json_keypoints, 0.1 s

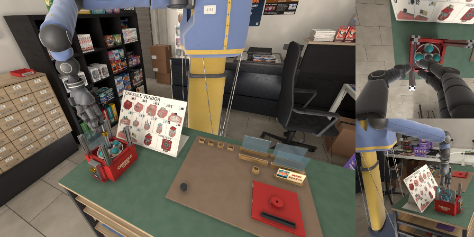R 647 -625 230, 4 7 -100, 43 90 8, 16, tips 0 -20 176, 15 18 178, -15 18 178. Base. Camera 1244 -208 650, -84 -4 -55, -3 100 -2
{"arm": {"points": [642.6, -633.4, 349.7, 639.2, -641.0, 228.7, 654.7, -609.1, 231.5], "thumb": [0.0, -19.7, 176.1], "index": [15.2, 18.3, 177.7], "middle": [-15.2, 18.3, 177.8]}, "base": [0.0, 0.0, 0.000]}

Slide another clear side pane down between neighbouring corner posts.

{"arm": {"points": [642.9, -614.7, 378.0, 638.8, -622.9, 257.0, 653.7, -590.8, 259.6], "thumb": [0.0, -19.8, 176.1], "index": [15.2, 18.0, 177.6], "middle": [-15.2, 18.5, 177.8]}}
